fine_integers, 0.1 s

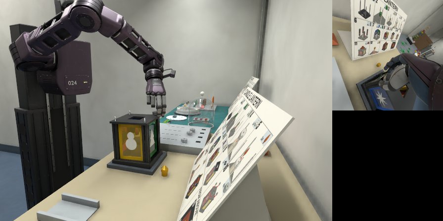R 513 28 136, 1 -1 -100, 67 -74 1, 31, tips 13 18 104, 20 61 106, 5 62 106, -9 34 55, -18 33 50. Base. Camera 900 -563 287, -51 84 -20, 85 52 2
51323,2797,13649,29209,11288,67,3104,1266,1763,10403,1965,6097,10559,517,6158,10558,-852,3392,5524,-1800,3274,4971,0,0,0

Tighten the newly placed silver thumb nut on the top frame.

51425,2944,13699,29227,11271,35,2794,1228,1670,10419,1961,6092,10561,424,5512,10384,-861,3376,5470,-1797,3341,4930,-7,9,2
